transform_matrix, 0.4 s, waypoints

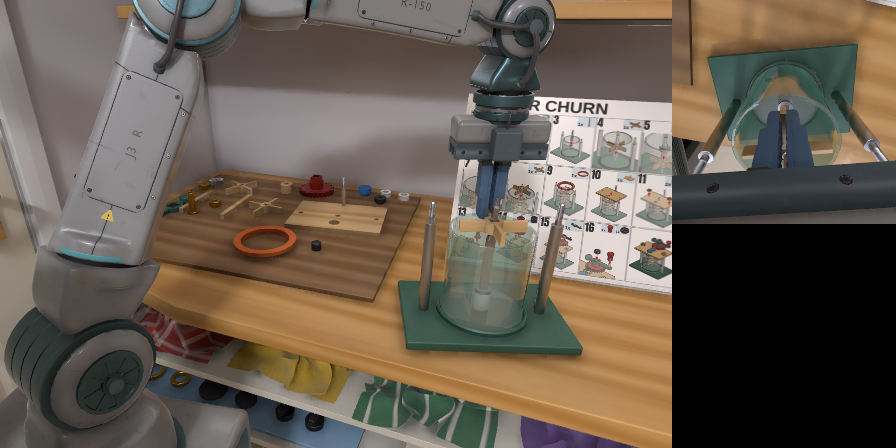R 329 -428 157, -1 -1 -100, 14 -99 1, 4. Base. Camera -259 -333 390, 89 17 -42, 19 -98 0
matrix: 0.990 0.143 -0.011 0.329 0.143 -0.990 -0.009 -0.428 -0.012 0.007 -1.000 0.157; gripper: 0.004
base: 0.000 0.000 0.000

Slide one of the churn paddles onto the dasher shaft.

matrix: 0.990 0.143 -0.011 0.329 0.143 -0.990 -0.010 -0.428 -0.012 0.008 -1.000 0.137; gripper: 0.000
